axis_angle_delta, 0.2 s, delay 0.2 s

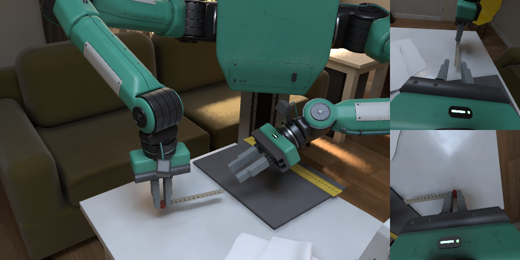R 612 -207 49, 0 -1 -100, 50 -86 1, 11. L 534 -57 88, 44 -77 -47, -87 -50 0, 30. Camera 1181 -32 543, -86 -16 -48, -18 98 0

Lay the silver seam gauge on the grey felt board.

right position: 0.0 -0.1 2.1; rotation: 0.02 0.30 -0.95 0.5; gripper: 0.9
left position: 0.0 0.0 0.0
